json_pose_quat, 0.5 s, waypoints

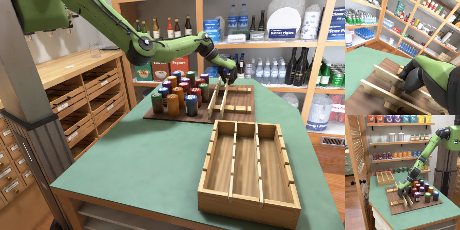R 535 -544 958, 14 -2 -99, 32 -95 7, 0, tips 16 39 124, 24 53 125, 7 53 125, -10 40 61. Base. Camera -354 -925 1293, 69 56 -46, 60 -80 -8
{"arm": {"position": [0.535, -0.544, 0.958], "rotation": [0.023, 0.984, 0.162, 0.069], "gripper": 0.000, "thumb": [0.016, 0.039, 0.124], "index": [0.024, 0.053, 0.125], "middle": [0.007, 0.053, 0.125], "ring": [-0.010, 0.040, 0.061]}, "base": [0.000, 0.000, 0.000]}

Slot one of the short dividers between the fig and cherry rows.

{"arm": {"position": [0.534, -0.545, 1.045], "rotation": [0.050, 0.988, 0.133, 0.065], "thumb": [0.018, 0.059, 0.116], "index": [0.022, 0.044, 0.121], "middle": [0.006, 0.042, 0.120], "ring": [-0.010, 0.040, 0.062]}}
